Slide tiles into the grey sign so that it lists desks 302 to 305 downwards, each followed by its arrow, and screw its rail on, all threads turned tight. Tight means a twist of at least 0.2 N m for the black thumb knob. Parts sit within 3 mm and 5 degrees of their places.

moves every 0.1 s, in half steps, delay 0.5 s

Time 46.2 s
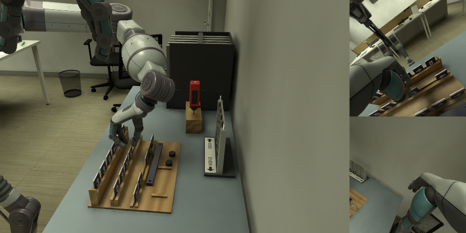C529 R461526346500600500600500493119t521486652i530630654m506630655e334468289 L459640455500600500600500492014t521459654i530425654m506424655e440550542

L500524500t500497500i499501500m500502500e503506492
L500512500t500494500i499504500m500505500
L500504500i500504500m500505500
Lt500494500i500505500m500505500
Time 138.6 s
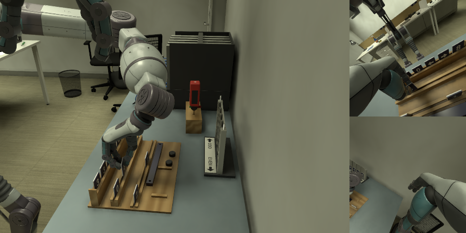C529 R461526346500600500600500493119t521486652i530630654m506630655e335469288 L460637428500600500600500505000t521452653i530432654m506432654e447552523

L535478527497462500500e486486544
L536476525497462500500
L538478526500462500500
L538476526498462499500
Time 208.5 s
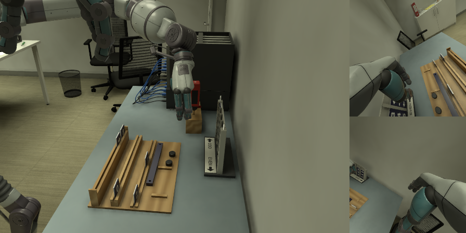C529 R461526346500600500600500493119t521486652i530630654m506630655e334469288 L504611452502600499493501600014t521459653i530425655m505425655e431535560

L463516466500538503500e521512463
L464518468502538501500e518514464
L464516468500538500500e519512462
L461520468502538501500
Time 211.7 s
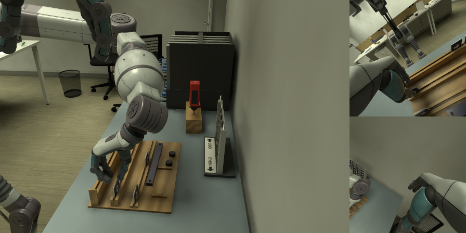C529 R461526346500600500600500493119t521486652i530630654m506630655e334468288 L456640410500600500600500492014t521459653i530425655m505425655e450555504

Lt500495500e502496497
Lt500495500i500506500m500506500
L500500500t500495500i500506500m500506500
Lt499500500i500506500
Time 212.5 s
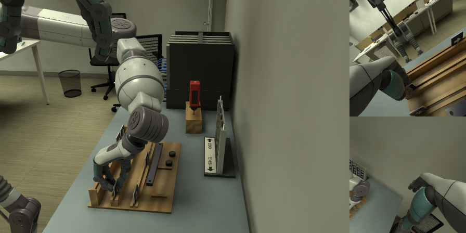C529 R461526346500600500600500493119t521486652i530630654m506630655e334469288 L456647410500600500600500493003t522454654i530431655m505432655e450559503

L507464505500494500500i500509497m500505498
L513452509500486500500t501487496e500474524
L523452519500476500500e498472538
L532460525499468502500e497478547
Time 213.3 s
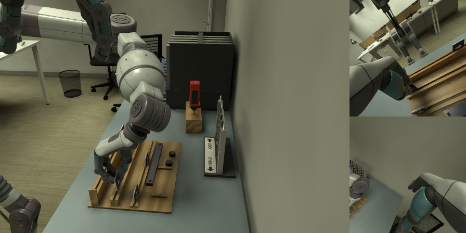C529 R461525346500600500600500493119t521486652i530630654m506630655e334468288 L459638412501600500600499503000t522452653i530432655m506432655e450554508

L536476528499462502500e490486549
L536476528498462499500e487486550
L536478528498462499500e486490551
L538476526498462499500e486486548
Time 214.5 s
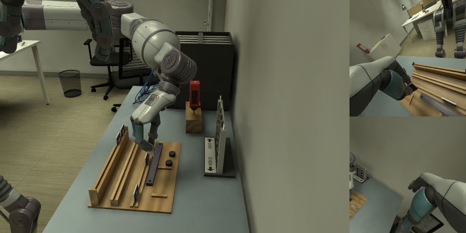C529 R461526346500600500600500493119t521486652i530630654m506630655e335469288 L482622430500600499564501577000t522452653i530432655m506432655e442546539

L536476528497462500500e483480535
L536476528497462500500
L538472526498464499500
L535478527500464500500
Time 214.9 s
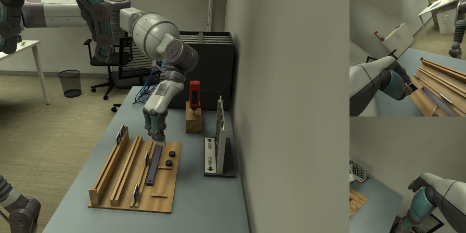C529 R461526346500600500600500493119t521486652i530630654m506630655e334468288 L489617435501600498543501590000t522452653i530432655m506432655e440543545

L535476527498462499500
L538476526498462499500e484466523
L536476528498462499500
L536474528500462497500
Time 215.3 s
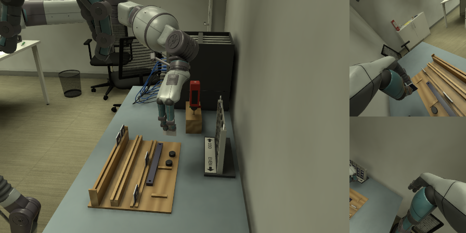C529 R461526346500600500600500494119t521486652i530630654m506630655e334469288 L498611441501600498513502599000t522452653i530432655m506432655e435537554

L533480526500462500500
L536478525498462499500
L538482526498462499500e489460509
L536484528500464500500
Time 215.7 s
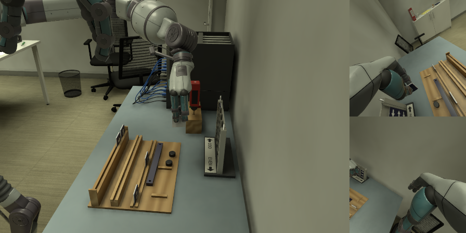C529 R461525346500600500600500493119t521486652i530630654m506630655e334468288 L506606447502600497485503599000t522452653i530432655m506432655e432531558

L536484525501464498500
L536490525500462497500
L538492526498462499500e496460495
L536494528500462500500e499464492
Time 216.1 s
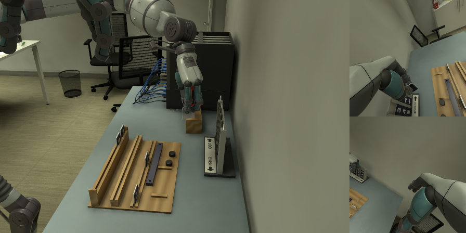C529 R461526346500600500600500493119t521486652i530630654m506630655e334468288 L513602452503600498461503592000t522452653i530432655m506432655e430527561

L535496527501462498500e501468488
L536496525500462497500e502470487
L536500525498462499500e503474485
L536502525500462500500t502487496i499510496m501506497
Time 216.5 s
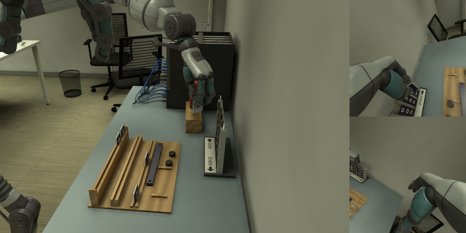C529 R461526346500600500600500493119t521486652i530630654m506630655e334468288 L521599459503600498434504575000t522452653i530432655m506432655e429517560

L538498526501462498500
L536504528501462498500
L538502526500464500500e512510486
L536504525500464500500e512520489
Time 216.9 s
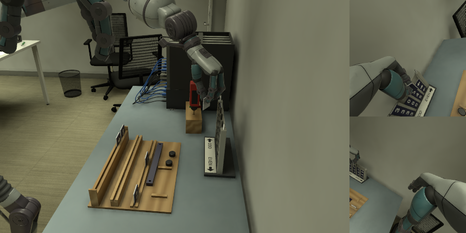C529 R461526346500600500600500493119t521486652i530630654m506630655e335469288 L529599465503600498416504554000t522452653i530432655m506432655e429511558

L531514522501468498500e514522488
L526518518501474498500e512516486
L515522510500482500500e508508489
L505524503
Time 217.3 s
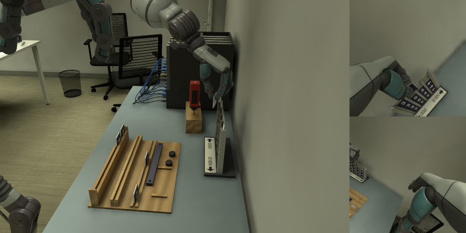C529 R461526346500600500600500493119t521486652i530630654m506630655e334468288 L537599471504600499404504528000t522452653i530432654m506432654e431510555

L502518501
L502508501501500498500
L500502500
hold
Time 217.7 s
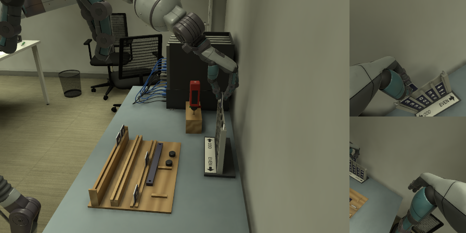C529 R461526346500600500600500493119t521486652i530630654m506630655e334468288 L543603475504600499400504509000t522452653i530432654m506432654e433513552

hold
hold
L502504501502500501500
L500508503502502501500
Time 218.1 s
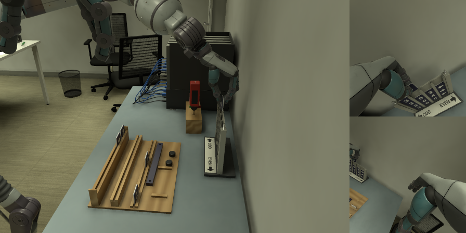C529 R461526346500600500600500493119t521486652i530630654m506630655e334469288 L543605475504600500400504508000t522452653i530432654m506432654e434515552

L502512501502502501500
L502514501
L500516500
L500516500
L500516500
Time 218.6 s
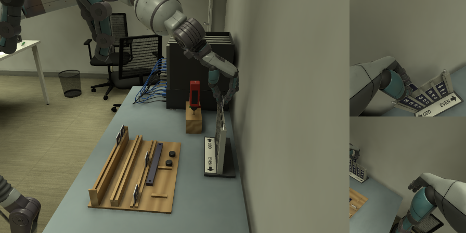C529 R461526346500600500600500493119t521486652i530630654m506630655e334469288 L543606475504600500400504508000t522452653i530432654m506432654e434515552

L498516499
L498514499
L500510500
hold
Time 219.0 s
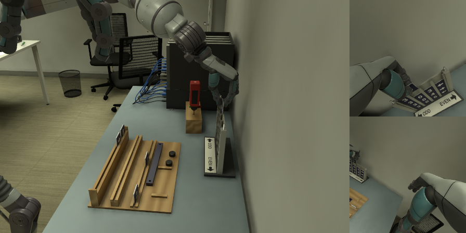C529 R461526346500600500600500493119t521486652i530630654m506630655e334469288 L543609475504600501400504509000t522452653i530432654m506432654e435517551

hold
hold
Lt501493498i500505498m500503499
L500502500t501500500i500501500m500501500
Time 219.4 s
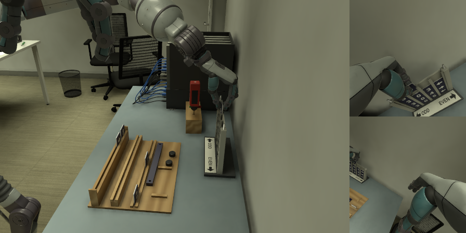C529 R461526346500600500600500493119t521486652i530630654m506630655e334469288 L543612475504600501400504509000t522452653i530432654m506432654e435518551

Lt500501500i500499500m500499500
hold
Lt500501500i500499500m500499500
Li500499500m500498500
Lt500505500i500495500m500495500
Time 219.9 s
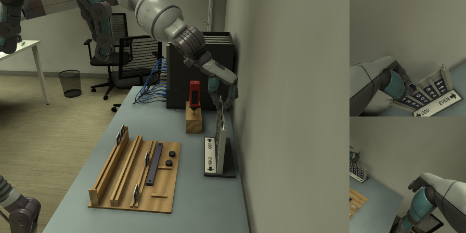C529 R461526346500600500600500493119t521486652i530630654m506630655e334469288 L543612475504600501400504509002t522453653i530432655m506432655e435519551

Li500495500m500494500
Lt499504500
hold
hold
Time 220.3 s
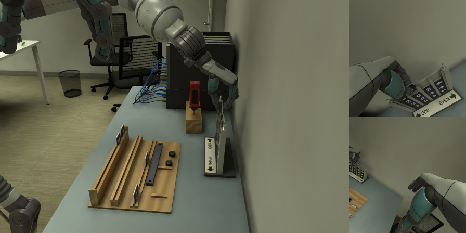C529 R461526346500600500600500493119t521486652i530630654m506630655e334469288 L543612475504600501400504509005t522455654i530430655m506431655e435519551

hold
hold
hold
L500494500
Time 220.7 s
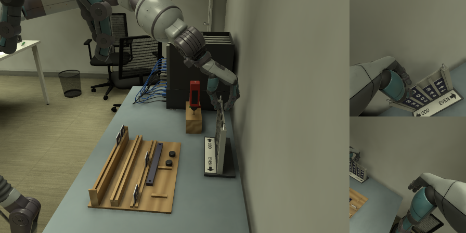C529 R461526346500600500600500493119t521486652i530630654m506630655e334469288 L543612475504600501400504509015t521460653i530425655m506424655e435519551

L500484500
L497474498500504500500e496484502
L490466493500510500500e493480507
L483468486500520500500e488482514
L478480479500530500500e490492515
L474486474500536500500e490494515
L470496474502538501500
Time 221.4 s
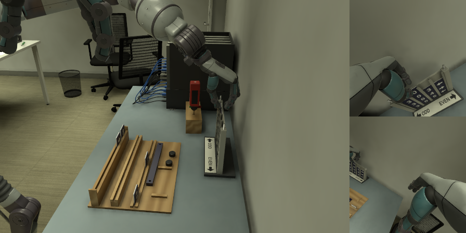C529 R461526346500600500600500493119t521486652i530630654m506630655e334469288 L543610475504600501401504509015t521460653i530425655m506424655e435518551

L470500474502538501500
L470500474499538502500
L468502473499538502500
L469500471499538502500
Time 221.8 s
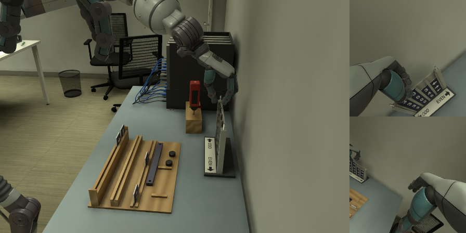C529 R461526346500600500600500493119t521486652i530630654m506630655e334469288 L538604471504600500405504530015t521460653i530425655m506424655e432514554

L470502474502538501500
L470504474502536501500e502524504
L471504472499536502500e504526501
L471506472499538502500e504530501
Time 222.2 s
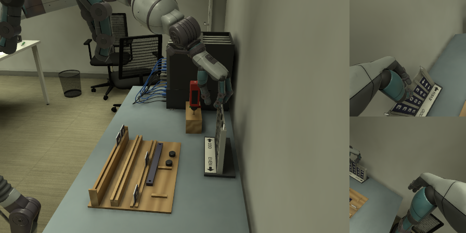C529 R461526346500600500600500494119t521486652i530630654m506630655e334469288 L532604465504600500417504556015t521460653i530425655m506424655e431517557

L470508474499538502500
L468512473500538503500
L470512474502538501500
L471514472502538501500
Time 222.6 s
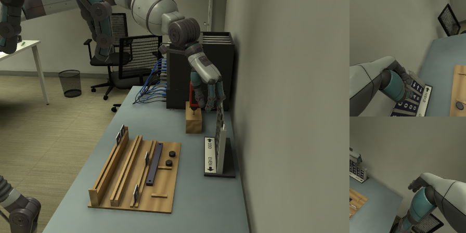C529 R461526346500600500600500493119t521486652i530630654m506630655e334469288 L526604459504600500433503574015t521460653i530425655m506424655e431520558

L471518472502538501500e511532484
L469520471500538500500e513530482
L469520471500538500500e511528481
L470522474500538503500e514530476
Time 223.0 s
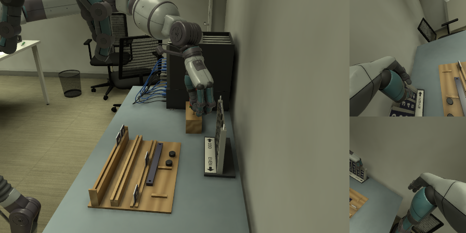C529 R461526346500600500600500493119t521486652i530630654m506630655e334469288 L519606453503600499456502590015t521460653i530425655m506424655e432527558

L472518473500538503500
L468524473502538501500
L469520471502538501500
L471518472502536501500
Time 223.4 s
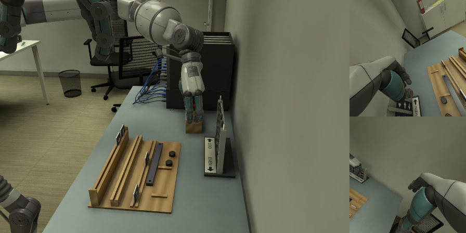C529 R461526346500600500600500493119t521486652i530630654m506630655e335468288 L512611446503600499487502599015t521460653i530425655m506424655e435536554

L469520471502538501500e518516464
L470520474502538501500e518512461
L471520472502538501500e516514460
L471520472502536501500e516514460
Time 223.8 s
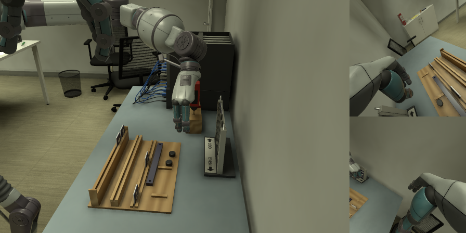C529 R461526346500600500600500493119t521486652i530630654m506630655e334468288 L506614441503600498512501599015t521460653i530425655m506424655e437540550

L469524471502538501500e517516458
L469520471502538501500e517514455
L471518472502538501500e515512454
L471518472502538501500
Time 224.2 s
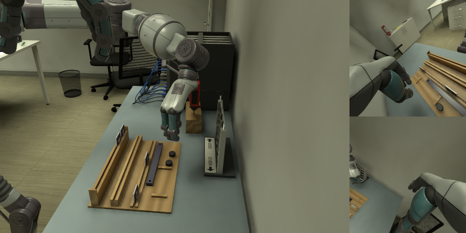C529 R461525346500600500600500493119t521486652i530630654m506630655e334468288 L499618435502600498543501590015t521460653i530425655m506424655e442545541

L468522473502538501500
L469520471503536500500
L469518471503536500500e513506450
L469520471502538501500e511504449
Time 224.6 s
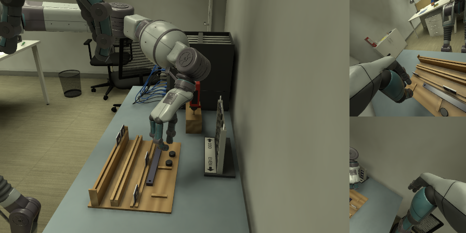C529 R461526346500600500600500493119t521486652i530630654m506630655e334469288 L493623429501600498564501577015t521460653i530425655m506424655e444548534

L471520472502538501500e510506448
L469520471502538501500e508508450
L469520471500538500500e508508450
L468522473502538501500
